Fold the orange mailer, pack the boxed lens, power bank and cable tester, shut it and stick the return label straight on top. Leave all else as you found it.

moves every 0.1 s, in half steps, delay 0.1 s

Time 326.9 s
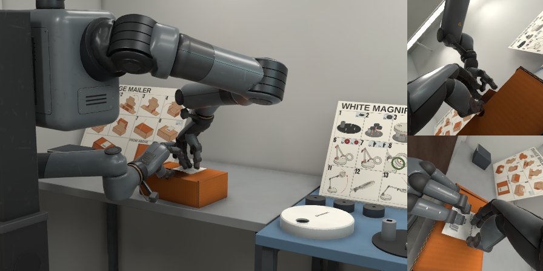C511 R490601660514598488438518577030t517523623i525567624m506571625r487540567e534531567 L481598650540541582462589474029t518477623i525432625m506432625r487459566e361584607

Ri502522502 L492498488488500508500t497502500
Ri502523502 L489498485491500508500t496502500
R506534492i502524502 L490498482493502507500
R500502503500500500500 L501502504500500500500t496501500
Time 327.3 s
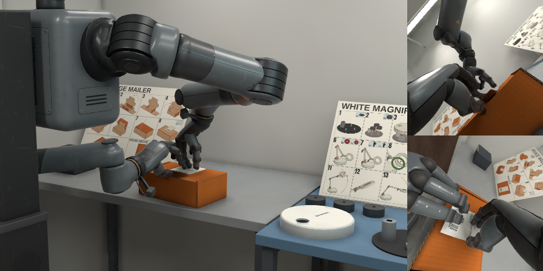C511 R490601659514598488438518576030t517523623i525567624m506571625r487540567e534531567 L479598648537549579458585468029t516478624i525432625m506432625r487459566e359583603

Ri502524501 L506504516t501497500
R501508507m500499500 Lt502496500
Ri501506499m500498499
Ri500501500m500497499
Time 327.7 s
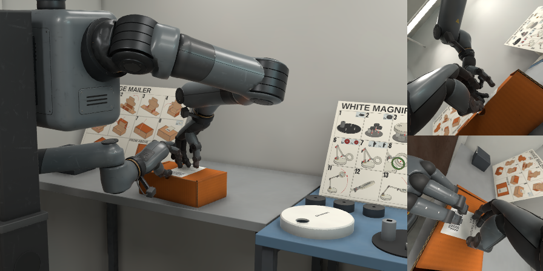C511 R490600660513599489438517576040t517523623i527586626m506573626r487540567e534531567 L479598649537548579458585468027t516476624i525432625m506432625r487459566e359583602

Ri500497500
Ri499494501
Ri499491501
Ri499489500
